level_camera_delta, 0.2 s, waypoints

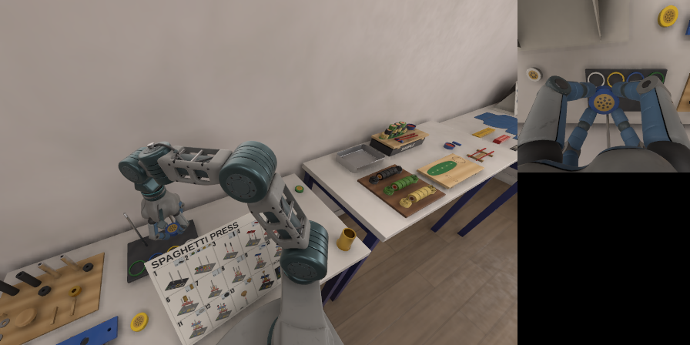R -288 558 381, 1 100 -1, -95 1 31, 41, tips 0 -29 157, 30 0 157, 0 31 157, -30 0 157. Base. Camera 762, 0 64 77, 100 0 0

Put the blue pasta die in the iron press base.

R465543493501500501485t500511496i481500492m500482492r520500491 B500500500
